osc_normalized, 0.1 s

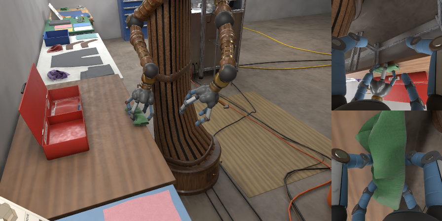R -73 -527 855, -23 -25 -94, 97 2 -24, 77, tips 0 -49 175, 47 3 175, 3 47 175, -42 -1 173. L 242 -474 932, -56 -12 -82, 71 -58 -40, 119, tips 0 70 179, 70 0 179, 0 -69 179, -69 0 179. Base. Camera 654 -1505 1599, -42 75 -51, 88 47 -3

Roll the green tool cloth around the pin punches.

[0.006, 0.002, -0.002, -0.011, 0.009, 0.000, 0.35, 0.000, -0.016, 0.004, 0.025, 0.000, 0.008, 0.000, 0.025, 0.008, -0.025, 0.001, 0.008, 0.000, 0.000, 0.000, 0.000, 0.000, 0.000, -0.22, 0.000, 0.000, 0.000, 0.000, 0.000, 0.000, 0.000, 0.000, 0.000, 0.000, 0.000, 0.000, 0.000, 0.000, 0.000]
